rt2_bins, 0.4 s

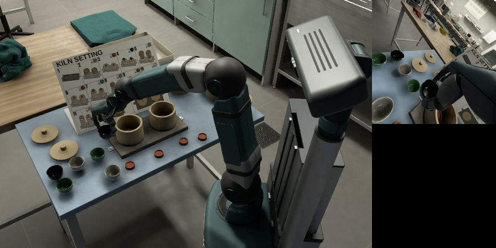R 518 -226 154, 0 0 -100, 88 -47 0, 33, tips 15 14 124, 15 79 125, 7 44 63. Base. Camera 156 680 1006, 7 -75 -66, -100 -9 0

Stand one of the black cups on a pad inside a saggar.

0 103 74 151 126 129 99 208 128 128 128 128 128 128 128 128 128 128 128 128
